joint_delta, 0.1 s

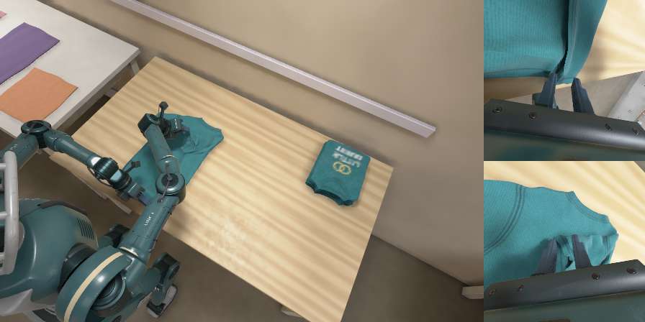R joints 76 -6 -92 50 -138 74 30, 642 24 850, 57 -19 -80, 42 -76 49, 26. L joints 62 31 -87 123 -115 59 88, 304 -44 843, -2 -56 -83, -3 -83 56, 26. Torso joints 364. Base. Camera 170 -491 1844, 42 20 -89, 49 -87 3

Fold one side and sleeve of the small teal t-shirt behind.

R512507518528511531533505 L529503512512534540508504 B500500500
